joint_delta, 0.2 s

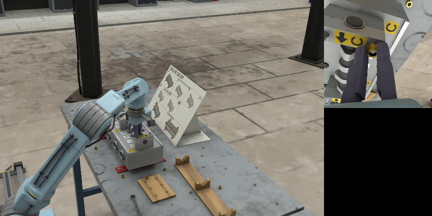R joints 16 36 63 84 -62 96 -101, 546 190 186, 0 -1 -100, -86 -51 0, 12. Torso joints 438. Base. Camera 83 -1005 922, 39 81 -43, 90 -43 1

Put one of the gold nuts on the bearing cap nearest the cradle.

R496496485498521494585488 B500500500
